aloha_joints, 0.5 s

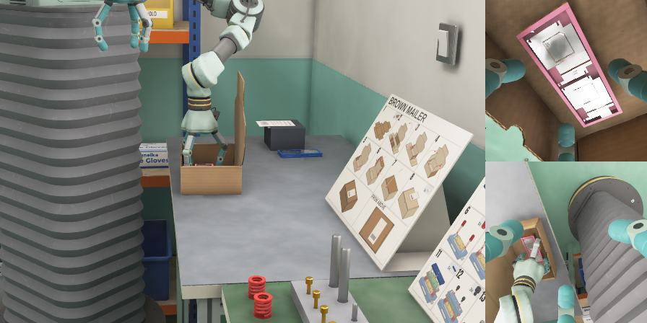R joints 104 34 -98 123 -112 100 58, 397 -121 1129, 0 0 -100, -100 1 0, 86, tips 0 -51 147, 44 25 147, -44 26 147. L joints 67 28 -115 102 -142 73 109, 387 131 797, 0 0 -100, 74 68 0, 84, tips 0 50 147, 43 -25 147, -43 -25 147. Torso joints 498. Base. Camera 1532 -1159 1288, -59 76 -27, 79 62 2
[1.166, 0.497, -2.004, 1.785, -2.474, 1.275, 1.901, 0.59, 0.000, 0.050, 0.147, 0.043, -0.025, 0.147, -0.043, -0.025, 0.147, 1.811, 0.595, -1.712, 2.155, -1.956, 1.754, 1.004, 0.60, 0.000, -0.051, 0.147, 0.044, 0.025, 0.147, -0.044, 0.026, 0.147, 0.498, 0.000, 0.000, 0.000]

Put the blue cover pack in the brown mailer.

[1.468, 0.600, -1.983, 2.143, -2.339, 1.459, 1.890, 0.60, 0.000, 0.051, 0.147, 0.043, -0.025, 0.147, -0.044, -0.025, 0.147, 1.811, 0.595, -1.712, 2.156, -1.957, 1.753, 1.005, 0.61, 0.000, -0.051, 0.147, 0.044, 0.025, 0.147, -0.044, 0.026, 0.147, 0.498, 0.000, 0.000, 0.000]
